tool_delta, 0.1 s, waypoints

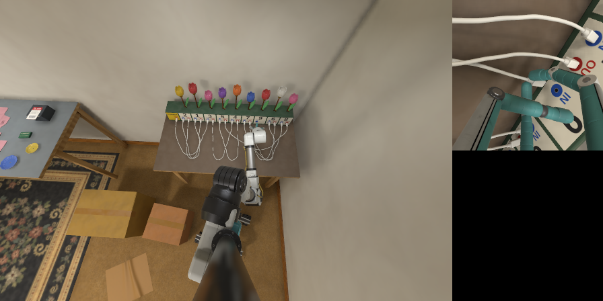R 230 1114 670, 8 77 64, 9 -64 76, 35, tips 0 53 154, 9 3 198, -8 3 197. Base. Head -72 66. Camera 1991, 0 91 40, 100 0 0

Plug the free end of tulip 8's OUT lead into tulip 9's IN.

R492521501500505494485t500500500i490498496m510498496 B500500500
